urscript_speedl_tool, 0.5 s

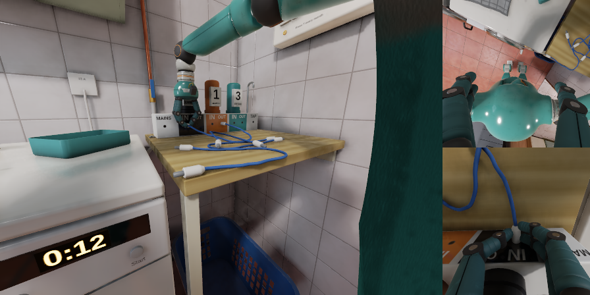R -130 43 573, -4 100 7, -84 0 -55, 7, tips 0 -13 144, 12 10 146, -12 12 146. L -164 -312 37, 0 100 0, 60 0 80, 126, tips 0 75 145, 12 -74 147, -12 -74 147. Base. Camera 947, 0 24 97, 100 0 0

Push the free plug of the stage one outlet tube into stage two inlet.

speedl(in_tool([0.017, 0.000, -0.001, 0.00, 0.00, 0.00]), a=5) # right
rq_move(255) # right
set_thumb([0.000, 0.000, 0.000]) # right
set_index([0.000, 0.000, 0.000]) # right
set_middle([0.000, 0.000, 0.000]) # right
speedl(in_tool([0.000, 0.000, 0.000, 0.00, 0.00, 0.00]), a=5) # left
rq_move(0) # left
set_thumb([0.000, 0.000, 0.000]) # left
set_index([0.000, 0.000, 0.000]) # left
set_middle([0.000, 0.000, 0.000]) # left
set_base([0.001, -0.001, 0.002])
